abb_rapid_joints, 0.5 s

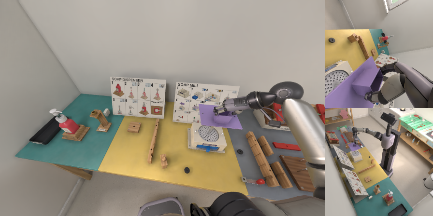R joints 140 104 67 110 -68 -83 -65, 392 -359 310, 34 -11 -93, 34 94 1, 52, tips 13 8 105, 20 72 105, 6 72 106, -8 37 47. Torso joints 828. Base. Head -12 46. Camera 129 -19 682, 68 -14 -72, -20 -98 0
MoveAbsJ [139.9,104.3,67.5,109.7,-67.6,-83.2,-65.2], vmax, fine, tool0;
g_MoveTo 51.7;
Set_thumb [12.7,7.5,104.6];
Set_index [20.0,71.7,105.3];
Set_middle [6.1,72.0,105.8];
Set_ring [-8.5,36.6,46.9];
Set_torso [827.8];
Set_base [0.0,0.0,0.0];
Set_head [-11.6,45.8];

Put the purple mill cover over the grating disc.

MoveAbsJ [139.2,105.6,66.5,110.7,-68.5,-81.8,-66.2], vmax, fine, tool0;
g_MoveTo 37.0;
Set_thumb [16.7,43.5,95.6];
Set_index [18.9,52.1,103.1];
Set_middle [5.4,54.1,102.0];
Set_ring [-8.5,36.7,46.9];
Set_base [0.0,0.2,0.0];
